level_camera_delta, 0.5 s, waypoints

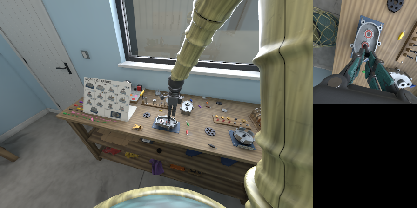R 103 479 517, -1 100 1, 25 -1 97, 14. Base. Camera 618, 0 62 79, 100 0 0

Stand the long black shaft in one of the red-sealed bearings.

R500502497500500500486 B501500500
